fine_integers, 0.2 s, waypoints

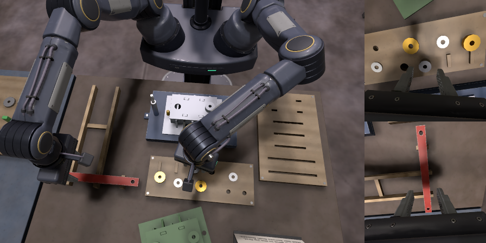R 641 -299 148, 1 0 -100, 100 0 1, 46. L 581 21 56, 0 0 -100, -26 -97 0, 47. Base. Camera 765 11 801, -40 -5 -91, -10 100 -2
64137,-29910,14758,22164,22194,91,4572,58132,2123,5582,-31114,4037,-19,4664,0,0,0

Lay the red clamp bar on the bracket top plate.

64148,-29916,14747,22162,22191,85,4572,58093,2148,4102,-31167,4037,-42,4664,6,10,2
